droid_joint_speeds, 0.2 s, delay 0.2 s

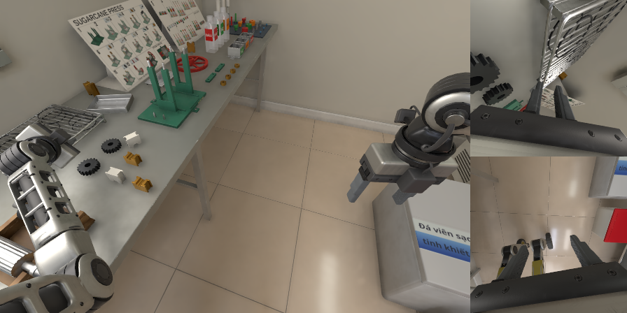R joints 53 62 -53 123 -102 102 55, 360 -259 135, 0 0 -100, 0 -100 0, 79. L joints 23 4 41 88 12 -49 95, 554 521 78, 82 35 -46, 16 63 76, 22. Torso joints 398. Base. Head 3 47. Camera 120 4 491, 68 4 -73, 5 -100 0

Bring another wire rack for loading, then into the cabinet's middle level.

[0.00, 0.00, 0.00, 0.00, 0.00, 0.00, 0.00, 0.28, 0.00, 0.01, 0.00, -0.02, 0.01, 0.02, -0.01, 0.80, 0.000, 0.000, 0.000, 0.00, 0.00, 0.00]
